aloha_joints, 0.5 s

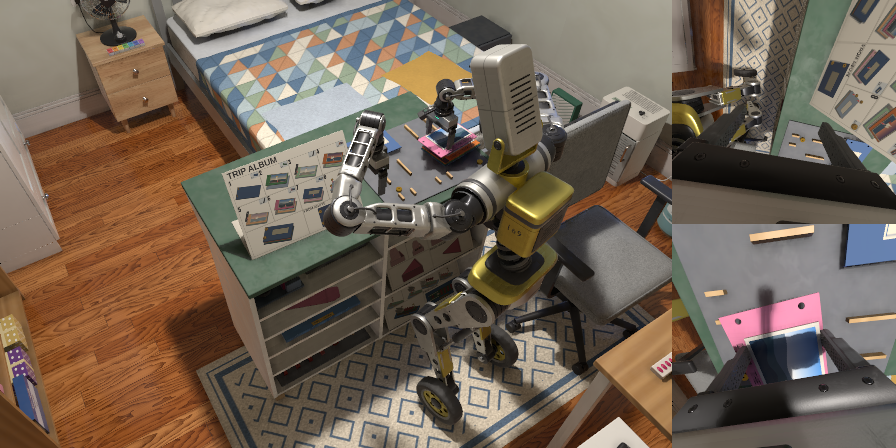R joints 87 52 -91 101 -92 87 -35, 454 -236 921, 0 1 -100, 100 -10 0, 97. L joints 121 59 -93 119 116 -103 -38, 340 229 1103, 0 0 -100, 98 -19 0, 102. Torso joints 398. Base. Camera -494 1079 2245, 51 -43 -75, -67 -74 -3
[2.114, 1.035, -1.617, 2.080, 2.026, -1.798, -0.670, 0.93, 1.526, 0.900, -1.583, 1.760, -1.607, 1.522, -0.610, 0.88, 0.398, 0.000, 0.000, 0.000]

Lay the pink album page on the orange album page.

[2.114, 1.035, -1.617, 2.083, 2.025, -1.797, -0.668, 0.93, 1.478, 1.006, -1.590, 1.729, -1.634, 1.475, -0.763, 0.80, 0.398, 0.000, 0.000, 0.000]
